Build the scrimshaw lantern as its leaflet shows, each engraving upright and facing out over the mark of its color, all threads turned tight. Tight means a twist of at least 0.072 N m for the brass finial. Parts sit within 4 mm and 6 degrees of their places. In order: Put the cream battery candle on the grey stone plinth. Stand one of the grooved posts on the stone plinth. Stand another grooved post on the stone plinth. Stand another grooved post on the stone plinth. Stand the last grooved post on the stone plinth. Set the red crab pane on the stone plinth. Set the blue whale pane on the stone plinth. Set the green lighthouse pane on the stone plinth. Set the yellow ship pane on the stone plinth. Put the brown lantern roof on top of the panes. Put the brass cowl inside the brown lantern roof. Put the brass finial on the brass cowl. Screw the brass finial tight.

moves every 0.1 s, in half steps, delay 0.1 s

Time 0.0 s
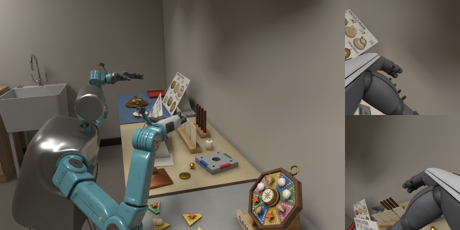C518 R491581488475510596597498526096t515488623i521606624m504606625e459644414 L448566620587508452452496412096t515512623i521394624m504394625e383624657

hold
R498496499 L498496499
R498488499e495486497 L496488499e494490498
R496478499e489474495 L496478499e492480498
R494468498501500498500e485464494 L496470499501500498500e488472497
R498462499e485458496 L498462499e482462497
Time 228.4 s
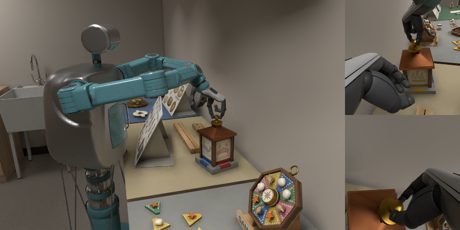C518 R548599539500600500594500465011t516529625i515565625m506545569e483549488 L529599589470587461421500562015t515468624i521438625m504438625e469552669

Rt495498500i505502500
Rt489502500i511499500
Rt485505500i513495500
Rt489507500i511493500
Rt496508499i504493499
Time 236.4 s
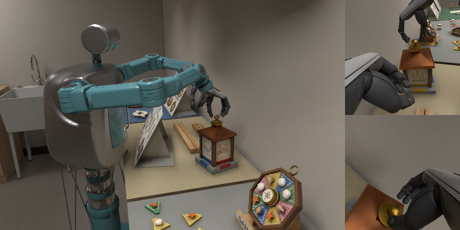C518 R549598540500600500596500530036t515521624i521572626m504573626e482555473 L529599589470587461421500562015t515468624i521438625m504438625e469552669

R500506500502496500500t500503500i500496500m500498500
R500500500t500499500i500501500m500499500
Ri500501500
Rt500502500i500497500m500497500
Rt500508500i500492500m500492500
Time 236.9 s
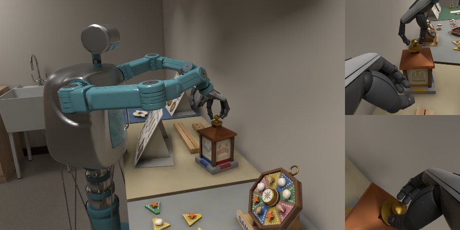C518 R549600540500600500594500533033t515523624i521571625m504571625e482555473 L529599589470587461421500562015t515468624i521438625m504438625e469552669

Rt500501500i500499500m500499500
Rt500510498i500494498m500497499
Rt500503500i500495500m500496500
Rt500500501i500496500m500496500
Rt500496501i500503501m500496501
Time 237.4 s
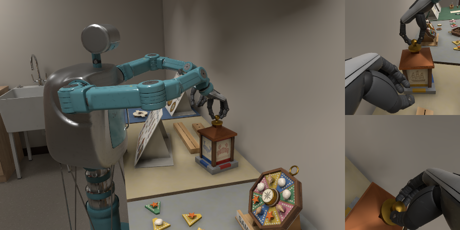C518 R549600540500600500594500533019t515528624i521563625m504563625e482555473 L529599589470587461421500562015t515468624i521438625m504438625e469552669

Rt500507498i500497499m500499499
Rt501517495i500490497m500496498
Rt501519494i500488496m500496497
Rt501516495m500495497
Rt501516495i499489496m500494498
Rt502517495
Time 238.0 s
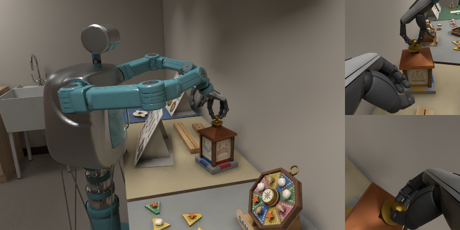C518 R549600540500600500594500533016t515531624i522561625m504563624e482555473 L529599589470587461421500562015t515468624i521438625m504438625e469552669

hold
Rt502518494i499489496
Rt502519494i499488496m501493498
R500500500500504500500
R500500500500510500500t502520493m500493497
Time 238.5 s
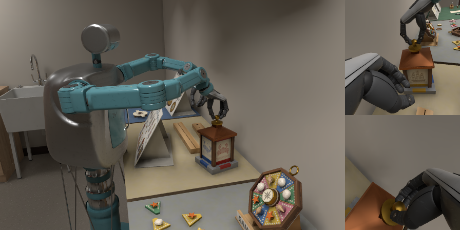C518 R549600540500600500594500533016t515531624i521561625m504562625e482555473 L529599589470587461421500562015t515468624i521438625m504438625e469552669

R500500500498518500500i499487495
R500500500498524500500
R500500500500526500500t503521493i499486495
R502500500500528500500t505523492i499486495m501492497
R502500500500528500500
